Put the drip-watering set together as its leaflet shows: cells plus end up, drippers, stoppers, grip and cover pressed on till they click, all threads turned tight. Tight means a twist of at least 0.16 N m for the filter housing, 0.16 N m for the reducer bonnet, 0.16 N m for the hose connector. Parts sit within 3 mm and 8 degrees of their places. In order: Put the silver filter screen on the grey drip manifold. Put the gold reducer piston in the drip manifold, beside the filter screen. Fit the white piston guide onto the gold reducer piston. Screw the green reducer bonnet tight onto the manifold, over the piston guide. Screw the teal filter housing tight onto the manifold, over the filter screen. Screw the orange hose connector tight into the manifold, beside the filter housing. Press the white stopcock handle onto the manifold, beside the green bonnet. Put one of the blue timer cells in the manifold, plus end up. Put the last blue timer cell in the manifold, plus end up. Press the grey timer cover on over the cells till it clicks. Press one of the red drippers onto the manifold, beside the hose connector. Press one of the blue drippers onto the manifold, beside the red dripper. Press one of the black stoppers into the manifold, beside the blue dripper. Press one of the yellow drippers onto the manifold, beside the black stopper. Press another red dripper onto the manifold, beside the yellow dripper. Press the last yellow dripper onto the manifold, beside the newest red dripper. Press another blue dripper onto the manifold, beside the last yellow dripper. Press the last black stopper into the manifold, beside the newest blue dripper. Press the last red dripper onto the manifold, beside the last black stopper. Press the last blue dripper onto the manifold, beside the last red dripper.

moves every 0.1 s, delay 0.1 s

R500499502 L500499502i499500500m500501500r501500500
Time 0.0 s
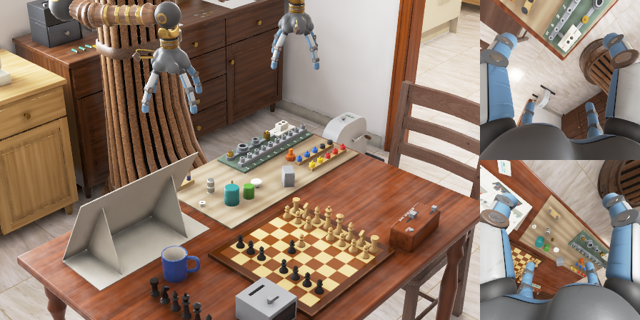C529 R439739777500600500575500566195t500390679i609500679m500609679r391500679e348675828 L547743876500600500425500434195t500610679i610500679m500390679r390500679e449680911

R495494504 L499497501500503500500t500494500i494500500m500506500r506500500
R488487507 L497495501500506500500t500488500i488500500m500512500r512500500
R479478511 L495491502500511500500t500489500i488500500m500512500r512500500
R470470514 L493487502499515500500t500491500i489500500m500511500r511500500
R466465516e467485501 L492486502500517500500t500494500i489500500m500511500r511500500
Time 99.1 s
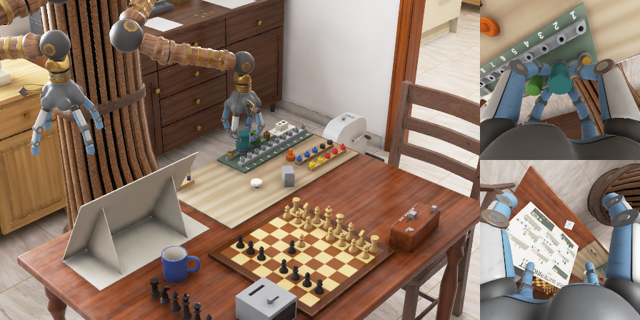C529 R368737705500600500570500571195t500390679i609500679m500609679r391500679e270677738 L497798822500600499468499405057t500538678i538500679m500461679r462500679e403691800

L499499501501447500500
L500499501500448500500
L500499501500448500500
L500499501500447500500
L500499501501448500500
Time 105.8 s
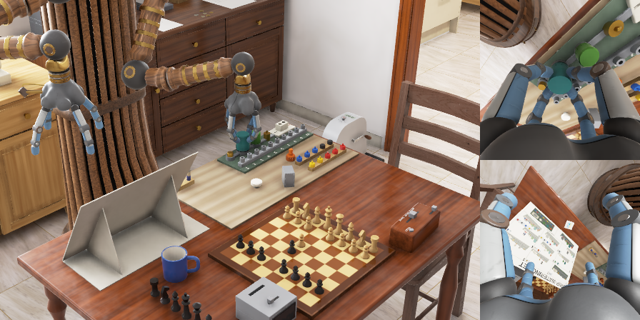C529 R368736705500600500570500571195t500390679i609500679m500609679r391500679e270677738 L497798822500600500564501577043t500532678i532499679m500469679r469501678e399748850

L500499501500494500500t500502499i501500499m500499499r499500499
L500499502500489500500t500502499i501500499m500498499r498500499
L500499502500479500500t500505500i506500500m500495500r494500500
L500499501500467500500t500505501i506501500m499494500
L499500500500456500500t500503501i504501500e488469463
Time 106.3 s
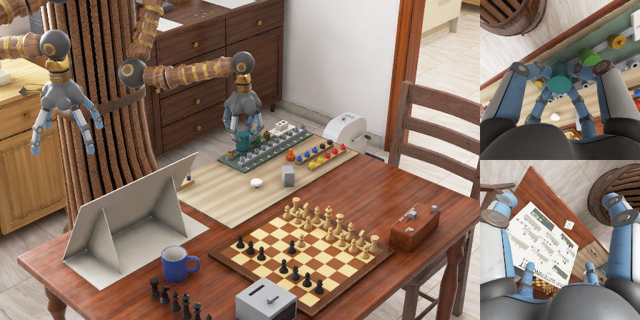C529 R368736705500600500570500571195t500390679i609500679m500609679r391500679e270677738 L497798822499600500542501591053t500537678i536499679m501464679r465501678e398745846

L499500501500448500500m500498500
L500499501501445500500
L500499501501445500500e496460460
L500500501501445499500
L500499501501444499500
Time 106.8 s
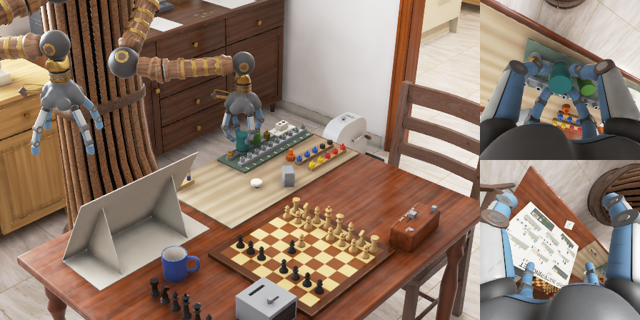C529 R368737705500600500570500571195t500390679i609500679m500609679r391500679e270677738 L497798822499600499447500585058t500538679i538500679m500461679r462501679e394726824

L500499502501444500500
L499499502500445500500e508457469
L500499501500445500500r500499500
L500499501501444500500
L500500501501444500500
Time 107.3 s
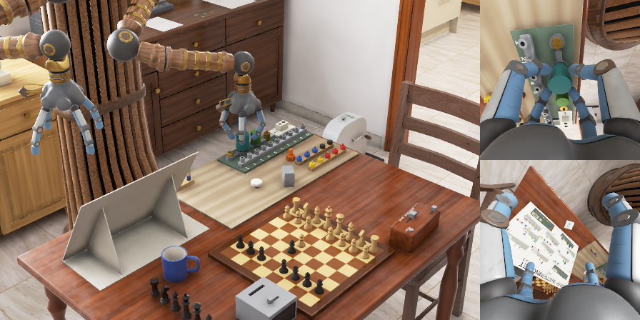C529 R368736705500600500570500571195t500390679i609500679m500609679r391500679e270677738 L497798822500600499400499495058t500538679i538500679m500461679r462500679e398704807

L499499501501445500500
L500499501500446500500
L500499501500447500500
L500499501501447500500e521463485
L500499501501447500500
